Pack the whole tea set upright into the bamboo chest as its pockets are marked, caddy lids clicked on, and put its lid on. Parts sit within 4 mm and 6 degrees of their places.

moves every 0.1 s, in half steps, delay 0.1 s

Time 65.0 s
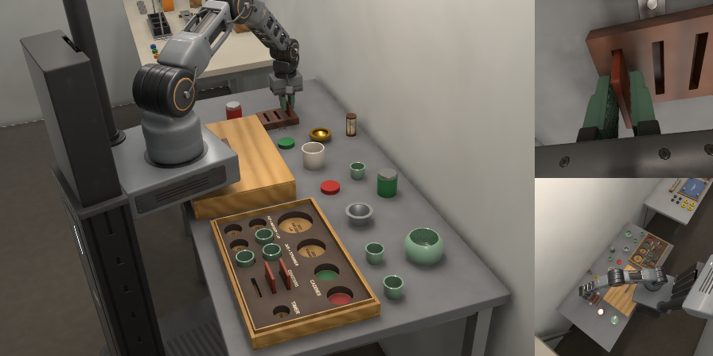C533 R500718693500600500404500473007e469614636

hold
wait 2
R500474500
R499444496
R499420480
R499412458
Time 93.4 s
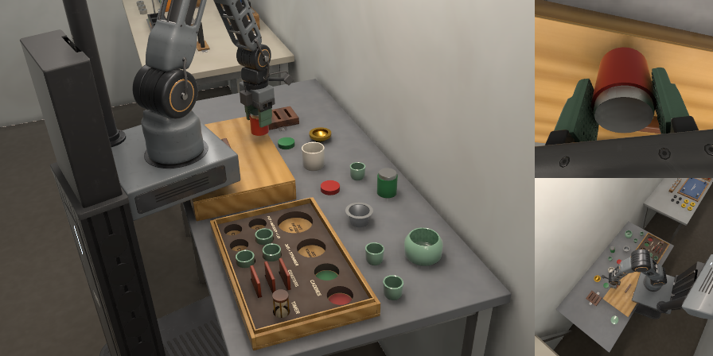C533 R481699633500600500559500419051e456575604

R543500392498530500500
R544500394498530498500
R542500394498530498500
R541500392498530500500
R541500392498530500500
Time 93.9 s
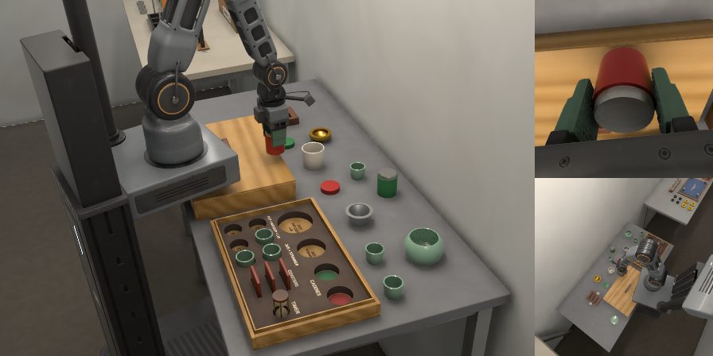C533 R492699604500600500534500406051e461572590

R539500392500530500500
R539500390500530498500
R537500389498530498500
R535500389498530500500
R533500389498530500500
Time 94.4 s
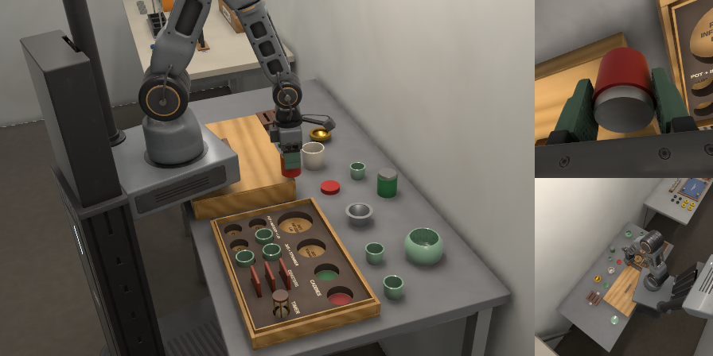C533 R503699573500600501504501400051e467573572

R531502388498530500500
R529502388498530500500
R526500386498530500500
R524500385498530500500
R522500385500530500500
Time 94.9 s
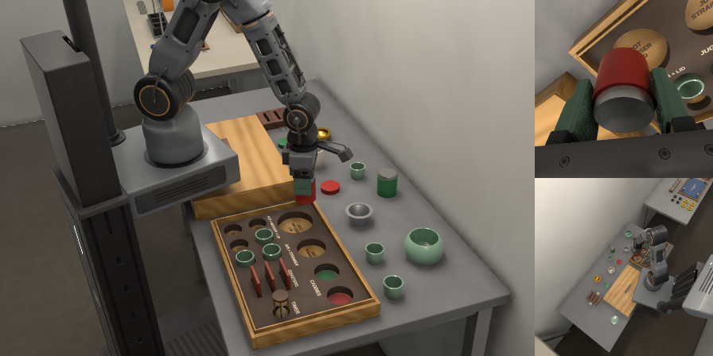C533 R510699543500600500476500403051e470577558

R522500385500530500500
R520500385498530500500
R518502386498530500500
R520502385498528498500
R520504385498530500500
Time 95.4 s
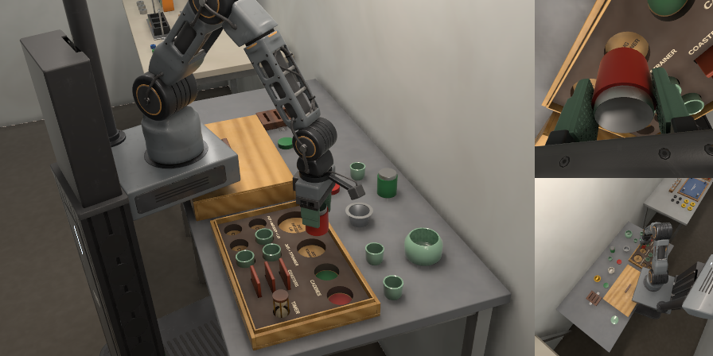C533 R516699513500600501450500413051e473583543

R520508385498530500500
R518514388500528500500
R518526396500522500500
R515538406498516500500
R512546435498510498500
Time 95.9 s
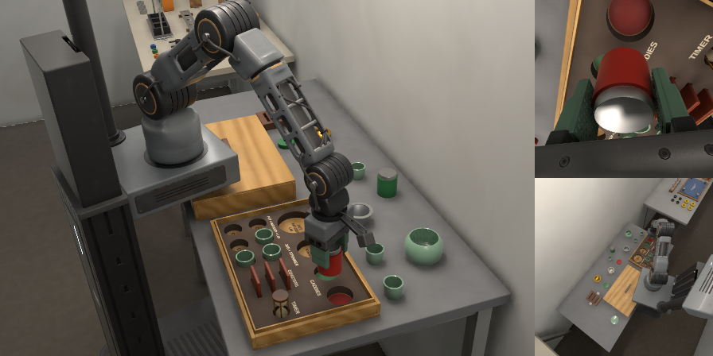C533 R520705485499600501432500427051e476598528

R507542467
R504526489
hold
hold
R500500500
hold
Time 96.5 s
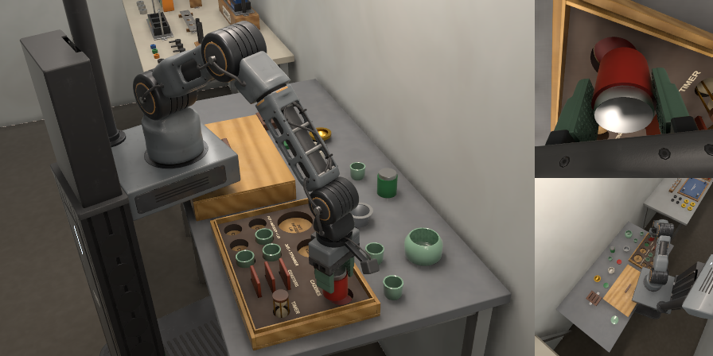C533 R521711481500600500431500428051e478603524

R504502501
R509504503
R511504504
R509504505
R507504505
R504508501
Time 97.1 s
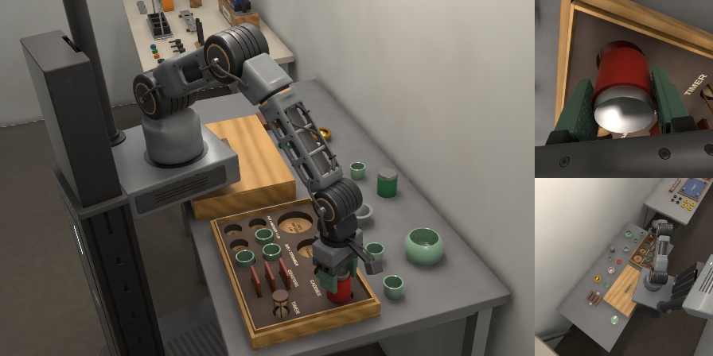C533 R523712481500600500431500428051e479604524

R502510500
R500510500
R500510500
R500512500
R500512500
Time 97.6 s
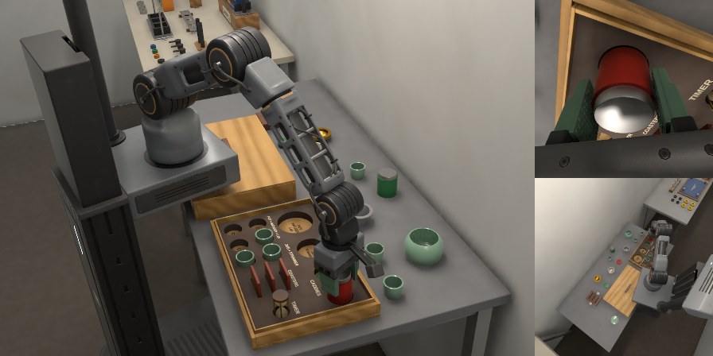C533 R524714481500600500431500428051e480606524

R500510500
R500510500
R500510500
R500512500
R500510500
